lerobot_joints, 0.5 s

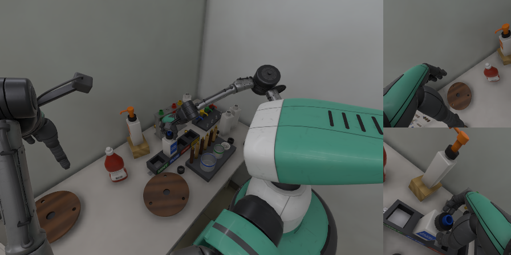R joints 130 31 -117 108 74 -63 82, 539 -47 185, -1 -1 -100, 100 2 -1, 47, tips 15 15 124, 24 78 126, 6 78 125, -10 41 65, -21 39 59. L joints 109 58 -41 91 75 -114 23, 481 352 472, 0 -1 -100, -100 0 0, 96, tips 15 12 123, 21 -106 124, 4 -106 125, -13 -107 122, -28 -104 102. Torso joints 207. Base. Camera 97 348 800, 45 -57 -69, -74 -67 7
{"right_j1.pos": 130.2, "right_j2.pos": 30.7, "right_j3.pos": -116.8, "right_j4.pos": 108.5, "right_j5.pos": 74.2, "right_j6.pos": -63.4, "right_j7.pos": 81.6, "right_grip.pos": 49, "right_thumb_x.pos": 14.5, "right_thumb_y.pos": 15.4, "right_thumb_z.pos": 124.3, "right_index_x.pos": 23.6, "right_index_y.pos": 77.8, "right_index_z.pos": 125.7, "right_middle_x.pos": 6.3, "right_middle_y.pos": 77.8, "right_middle_z.pos": 124.9, "right_ring_x.pos": -9.7, "right_ring_y.pos": 41.0, "right_ring_z.pos": 65.3, "right_little_x.pos": -21.4, "right_little_y.pos": 39.0, "right_little_z.pos": 58.7, "left_j1.pos": 108.8, "left_j2.pos": 58.3, "left_j3.pos": -40.7, "left_j4.pos": 90.7, "left_j5.pos": 75.1, "left_j6.pos": -114.2, "left_j7.pos": 23.3, "left_grip.pos": 100, "left_thumb_x.pos": 15.0, "left_thumb_y.pos": 12.0, "left_thumb_z.pos": 123.1, "left_index_x.pos": 21.1, "left_index_y.pos": -105.7, "left_index_z.pos": 124.2, "left_middle_x.pos": 4.0, "left_middle_y.pos": -106.2, "left_middle_z.pos": 125.3, "left_ring_x.pos": -12.5, "left_ring_y.pos": -106.9, "left_ring_z.pos": 121.5, "left_little_x.pos": -28.1, "left_little_y.pos": -104.4, "left_little_z.pos": 102.2, "t1.pos": 207.0, "forward.pos": 0.0, "left.pos": 0.0, "turn_left.pos": 0.0}

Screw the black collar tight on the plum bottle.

{"right_j1.pos": 118.5, "right_j2.pos": 41.8, "right_j3.pos": -106.8, "right_j4.pos": 100.5, "right_j5.pos": 101.6, "right_j6.pos": -47.0, "right_j7.pos": 2.5, "right_grip.pos": 50, "right_thumb_x.pos": 14.7, "right_thumb_y.pos": 15.2, "right_thumb_z.pos": 124.3, "right_index_x.pos": 24.1, "right_index_y.pos": 77.5, "right_index_z.pos": 125.7, "right_middle_x.pos": 6.3, "right_middle_y.pos": 77.8, "right_middle_z.pos": 124.9, "right_ring_x.pos": -9.7, "right_ring_y.pos": 40.1, "right_ring_z.pos": 65.7, "right_little_x.pos": -21.2, "right_little_y.pos": 39.1, "right_little_z.pos": 58.7, "left_j1.pos": 108.7, "left_j2.pos": 58.4, "left_j3.pos": -40.7, "left_j4.pos": 90.8, "left_j5.pos": 75.1, "left_j6.pos": -114.2, "left_j7.pos": 23.3, "left_grip.pos": 100, "left_thumb_x.pos": 15.0, "left_thumb_y.pos": 12.0, "left_thumb_z.pos": 123.1, "left_index_x.pos": 21.1, "left_index_y.pos": -105.7, "left_index_z.pos": 124.2, "left_middle_x.pos": 4.0, "left_middle_y.pos": -106.2, "left_middle_z.pos": 125.3, "left_ring_x.pos": -12.5, "left_ring_y.pos": -106.9, "left_ring_z.pos": 121.5, "left_little_x.pos": -28.1, "left_little_y.pos": -104.4, "left_little_z.pos": 102.2, "t1.pos": 207.0, "forward.pos": 0.1, "left.pos": 0.1, "turn_left.pos": 0.0}
